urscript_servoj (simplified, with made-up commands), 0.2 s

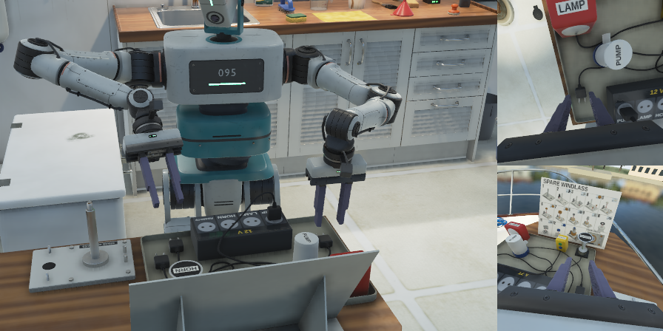R joints 121 55 -123 128 -138 50 82, 559 -177 183, 79 20 -58, 24 -97 0, 43. L joints 83 30 -73 72 -95 106 46, 532 202 89, -13 -1 -99, 8 -100 0, 44. Torso joints 319. Base. Camera 1799 -179 860, -89 13 -43, 14 99 1
right: servoj([2.1081, 0.9561, -2.1511, 2.2284, -2.4008, 0.8811, 1.4290])
right: rq_move(170)
left: servoj([1.4460, 0.5300, -1.2794, 1.2634, -1.6510, 1.8425, 0.8044])
left: rq_move(166)
set_torso([0.319])
set_base([0.000, 0.000, 0.0000])

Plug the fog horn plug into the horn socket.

right: servoj([2.1283, 1.0638, -2.1542, 2.1068, -2.1997, 0.7644, 1.1184])
left: servoj([1.4655, 0.5016, -1.3226, 1.2040, -1.6072, 1.8392, 0.7897])
set_base([0.000, 0.000, 0.0001])
